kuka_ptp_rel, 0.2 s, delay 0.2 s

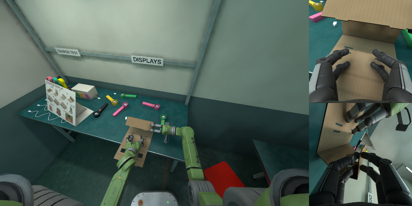R joints 3 -5 22 74 105 -90 -91, 525 18 106, 30 94 -19, -44 31 84, 1, tips 19 -9 146, 18 8 146, -18 5 145, -18 -12 148. L joints -16 -25 0 118 -5 -46 123, 480 130 30, 83 -5 -55, -6 -100 0, 56, tips 18 36 147, 18 -36 147, -18 -35 147, -18 35 147. Torso joints 717. Base. Camera 109 -2 768, 71 -1 -70, -2 -100 0

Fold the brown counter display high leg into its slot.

R: PTP_REL {A1 0.78, A2 4.85, A3 -0.83, A4 -7.62, A5 6.23, A6 -2.50, A7 15.71}
R: GRIP(22.6)
R: SET_thumb({thumb_x 0.0, thumb_y -3.3, thumb_z 0.8})
R: SET_index({index_x 0.0, index_y 8.4, index_z -0.2})
R: SET_middle({middle_x 0.0, middle_y 4.5, middle_z 0.0})
R: SET_ring({ring_x 0.0, ring_y -4.2, ring_z -0.3})
L: GRIP(56.0)
